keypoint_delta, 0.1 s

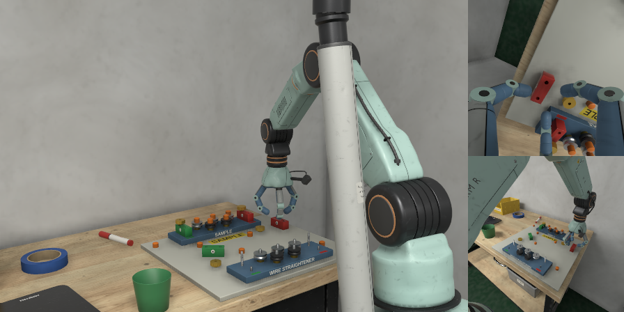R 118 459 1445, 0 100 0, -84 0 -54, 50, tips 0 -33 134, 28 16 134, -29 17 134. Base. Camera 509, 0 19 98, 100 2 0

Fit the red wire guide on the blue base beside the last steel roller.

R500503501493500501506500499t500500500i500500500m500500500 B500500500
